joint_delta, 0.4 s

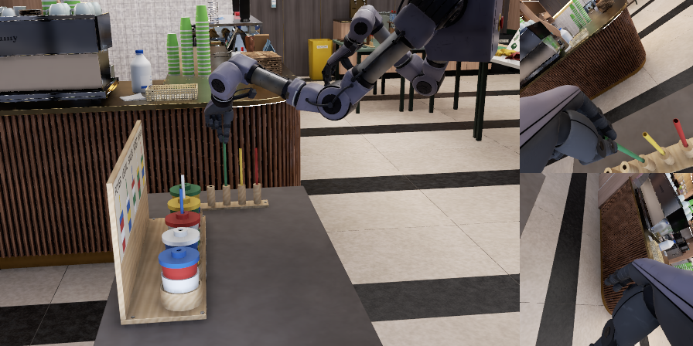R joints 15 32 132 -164 115 -171, 420 -300 335, -12 -29 -95, 99 -8 -10, 96, tips 15 -12 123, 26 105 124, 5 106 125, -16 106 122, -40 102 103. L joints 39 -4 71 23 -84 -45, 647 153 223, 0 0 -100, -64 77 0, 1, tips 15 -38 125, 21 -53 126, 5 -56 125, -11 -40 64, -27 -38 58. Torso joints 594. Base. Camera -201 1726 670, 40 -86 -30, -91 -42 -2

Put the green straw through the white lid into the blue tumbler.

R500499500499500499500 L486551650539385575499t500497500i500502500m500501499r500500499l500500500 B500500500
